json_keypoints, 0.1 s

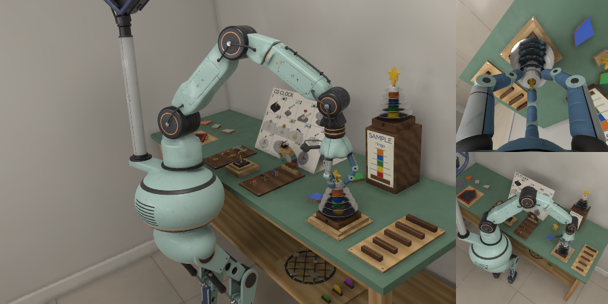R 108 -555 143, -1 0 -100, 100 5 -1, 36, tips 0 -26 146, 22 13 147, -23 13 146. Base. Camera -850 -1127 742, 62 68 -39, 68 -71 -15
{"arm": {"points": [108.8, -554.8, 262.6, 79.7, -556.2, 142.9, 136.1, -553.5, 142.4], "thumb": [0.0, -26.2, 146.2], "index": [22.4, 13.4, 146.6], "middle": [-22.9, 13.1, 146.4]}, "base": [0.0, 0.0, 0.000]}

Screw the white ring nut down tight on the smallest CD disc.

{"arm": {"points": [108.8, -554.5, 262.3, 83.5, -569.2, 142.6, 132.4, -540.8, 142.1], "thumb": [0.0, -26.1, 146.2], "index": [21.7, 13.0, 146.5], "middle": [-22.5, 12.8, 146.3]}, "base": [0.1, -0.1, 0.000]}
